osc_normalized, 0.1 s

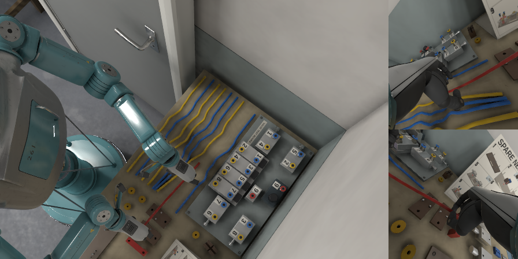R 418 -221 69, 0 0 -100, 84 -54 0, 0, tips 18 41 105, 19 56 108, 7 45 63. L 535 -40 59, -12 -2 -99, -93 35 10, 21, tips 16 -21 106, 17 -70 108, 6 -44 74. Base. Camera 609 -228 1406, -3 26 -97, 100 8 -1

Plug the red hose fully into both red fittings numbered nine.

[-0.067, -0.092, 0.005, 0.000, 0.000, 0.000, 1.00, 0.000, 0.000, 0.000, 0.000, 0.000, 0.000, 0.000, 0.000, 0.000, -0.014, -0.017, -0.029, 0.012, -0.043, -0.091, 0.67, 0.000, 0.022, 0.008, -0.007, -0.032, 0.015, 0.000, 0.000, 0.019, 0.000, 0.000, 0.000]
